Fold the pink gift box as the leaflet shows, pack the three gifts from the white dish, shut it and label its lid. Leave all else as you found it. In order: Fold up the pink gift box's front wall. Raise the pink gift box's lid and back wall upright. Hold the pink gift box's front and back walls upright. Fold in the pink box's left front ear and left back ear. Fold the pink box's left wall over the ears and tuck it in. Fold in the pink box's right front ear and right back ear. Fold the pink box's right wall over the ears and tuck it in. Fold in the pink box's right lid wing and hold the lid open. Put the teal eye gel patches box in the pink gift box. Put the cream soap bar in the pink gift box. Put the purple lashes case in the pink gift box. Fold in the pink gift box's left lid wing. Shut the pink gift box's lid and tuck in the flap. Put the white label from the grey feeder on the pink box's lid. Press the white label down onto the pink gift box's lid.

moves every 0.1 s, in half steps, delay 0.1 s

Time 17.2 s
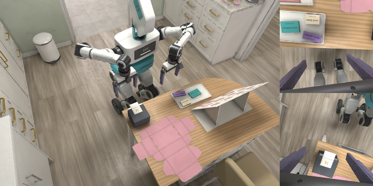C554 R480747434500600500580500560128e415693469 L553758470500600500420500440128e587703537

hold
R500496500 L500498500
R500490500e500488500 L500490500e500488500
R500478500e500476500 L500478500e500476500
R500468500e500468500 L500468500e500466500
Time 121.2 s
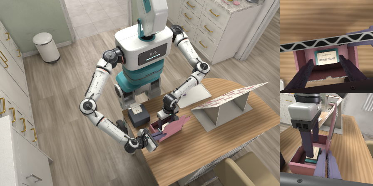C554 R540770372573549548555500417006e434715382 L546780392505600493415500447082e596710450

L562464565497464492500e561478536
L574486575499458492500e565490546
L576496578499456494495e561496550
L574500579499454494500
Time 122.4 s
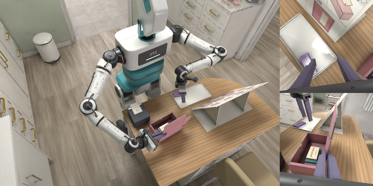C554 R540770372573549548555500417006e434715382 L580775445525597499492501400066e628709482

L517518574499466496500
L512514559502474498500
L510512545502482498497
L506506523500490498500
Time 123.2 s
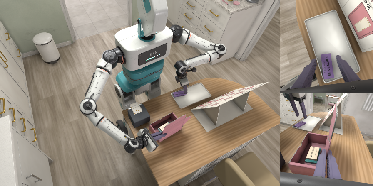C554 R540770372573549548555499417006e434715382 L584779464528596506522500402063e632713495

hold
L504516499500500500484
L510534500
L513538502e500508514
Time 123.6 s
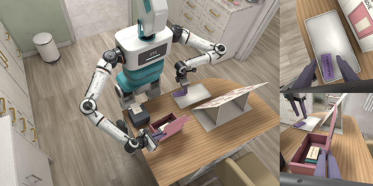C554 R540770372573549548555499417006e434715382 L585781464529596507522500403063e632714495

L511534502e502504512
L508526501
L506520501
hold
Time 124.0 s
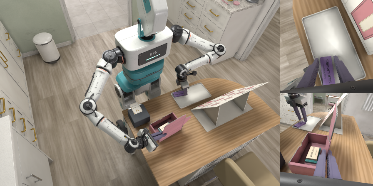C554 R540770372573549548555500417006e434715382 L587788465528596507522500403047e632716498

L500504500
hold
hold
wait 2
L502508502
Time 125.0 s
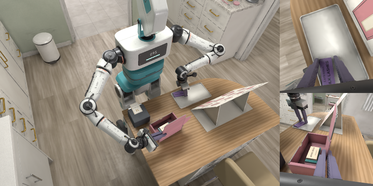C554 R540770372573549548555500417006e434715382 L588792465528596507522500403047e632717499

L502504500
hold
hold
L500500500500500500488
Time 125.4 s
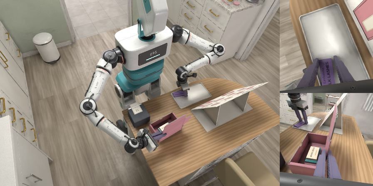C554 R540770372573549548555500417006e434715382 L588793465528596507522500403047e632717500

hold
hold
hold
L500498500
L500484500
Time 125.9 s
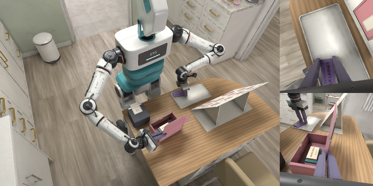C554 R540770372573549548555500417006e434715382 L588793465528596507522500403039e632717500

L500466500500500500496
L500450500
L500446500
L500466500
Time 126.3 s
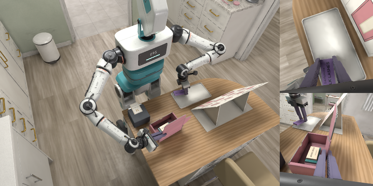C554 R540770372573549548555500417006e434715382 L588786465528596507522500402039e633714500

hold
hold
hold
hold
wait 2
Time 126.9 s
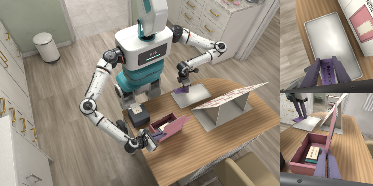C554 R540770372573549548555499417006e434715382 L588782465528596507522500403039e633713499

hold
L495492468500512500500
L489482437500524500500e489482449
L485476411500534500500
L483472397498542500500
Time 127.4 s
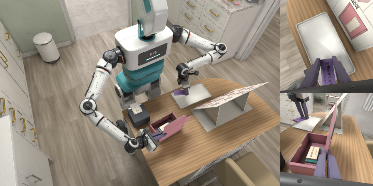C554 R540770372573550548555500417006e434715382 L587779456529596504510501401039e632711494

L484470391498546500500
L481470390498546500500
L477470388498546500500
L471472389498548500500
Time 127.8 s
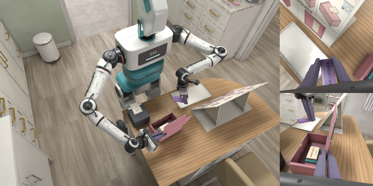C554 R540770372573550548555500417006e434715382 L582773432528596493476500403039e627707480

L454482396498548500500e459482440
L437492403498546500500e450484435
L428500409498546500500e445494438
L424502411498546500500e442500443
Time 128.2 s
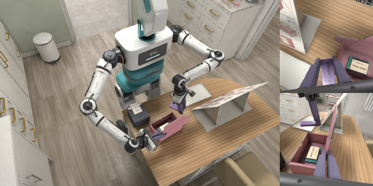C554 R540770372573550548555500417006e434715382 L571769409524596484443501418039e617702466

L424502413498546500500e440496447
L427502417498544500500
L440510423498534500500
L456522430498524500500
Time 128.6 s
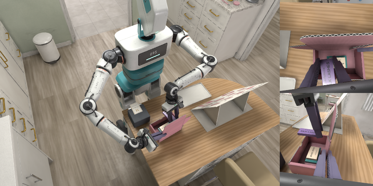C554 R540770372573550548555500417006e434715382 L555770391518596477419501441039e604702453

L478542453498514502500
L494558475
L502560489498500500500
L502552498e494522501
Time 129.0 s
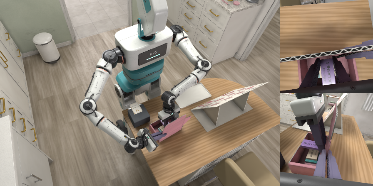C554 R540770372573550548555500417006e434715382 L550779381515596475415500448039e595706449

L500540502e496516501
L500528500500500500514e498514502
L500516500e498506500
hold
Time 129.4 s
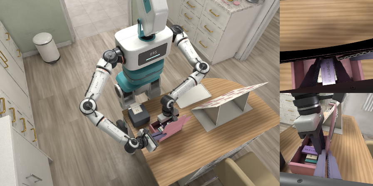C554 R540770372573549548555500417006e434715382 L550787381515596475415500448039e594711449

hold
hold
hold
L497474507
L496448513500496502491
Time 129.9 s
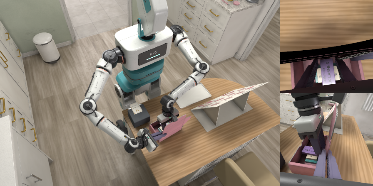C554 R540770372573549548555500417006e434715382 L550787382515596475415500448053e594711449

L507432527501482506500
L518428544502466512476
L531442553501450518500e554482531
L544462555502438522464e562492542
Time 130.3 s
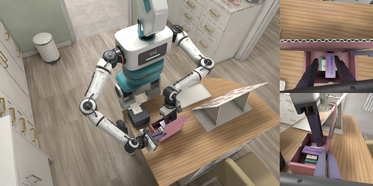C554 R540770372573549548555499417006e434715382 L552772389513597477426494433039e600705451

L549472559502434526500
L549474559502434526492
L551478550502434524500
L555482539502434524495
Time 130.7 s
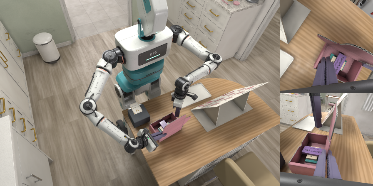C554 R540770372573549548555499417006e434715382 L563765402504598482469484406003e614706462

L563490522504434526500
L570496504504434526500e538510556
L575502489502434524500e528506546
L575504473502436522500e518510533
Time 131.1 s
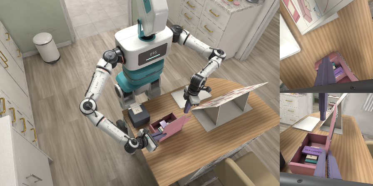C554 R540770372573549548555499417006e434715382 L578763405493598484522486404000e624708476

L553508442501454516500e495506493
L524510417499474508500
L487508425498488502500
L460504454
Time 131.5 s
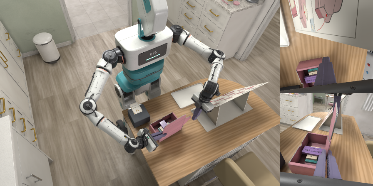C554 R540770372573549548555500417006e434715382 L587765392488598482552491415000e623710475

L461502498
L472500535
L471500545
L464500539
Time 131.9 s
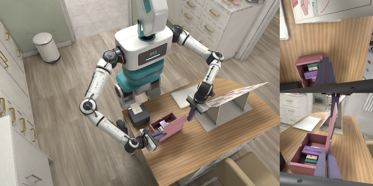C554 R540770372572549548556499417006e434715382 L579765394489597481552489416000e621711472

L454500526
L449500513502502502500e489500486
L447500499e482498475
L447500489e476494468
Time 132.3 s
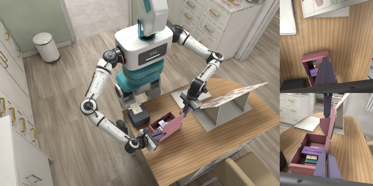C554 R540770372571549550557499418006e434715382 L570765398489597481552489415000e621712472

L453500474e472496464
L461500464
L475500458
L487500458
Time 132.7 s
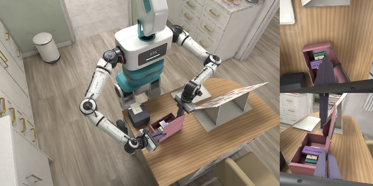C554 R540770371573550548555500417006e434715382 L561765393488598482552490415000e615711465

L495500472
hold
hold
hold
hold
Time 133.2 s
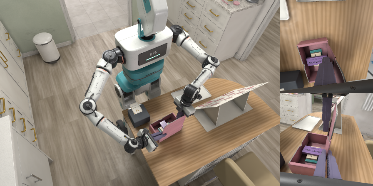C554 R540770371573550547555499416006e434715382 L560765388488598482552490415000e611711461

L495476505
L490450510498500500510
L486424511496500503507
L481408507497500509517
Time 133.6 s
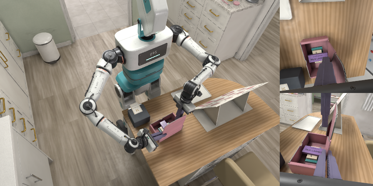C554 R540770371573550547555499416006e434715382 L559758389488597480552489415000e612708461

L486398498492502515500
L491398485488502522530e514470510
L513420455486502527500e509482507
L530448426487504529540e503498504
